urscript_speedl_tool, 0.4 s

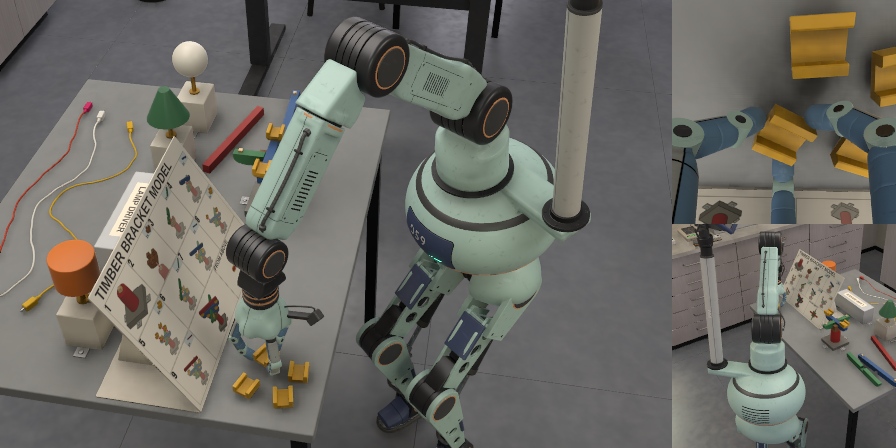R -129 1201 961, 0 100 0, -62 -1 -79, 34, tips 0 -23 146, 23 13 146, -23 12 146. Base. Camera 1225, 0 68 73, 100 1 0

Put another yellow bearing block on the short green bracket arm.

speedl(in_tool([-0.059, -0.055, -0.090, 0.00, 0.00, 0.20]), a=5)
rq_move(220)
set_thumb([0.000, 0.000, 0.000])
set_index([0.000, 0.000, 0.000])
set_middle([0.000, 0.000, 0.000])
set_base([0.000, 0.000, 0.000])
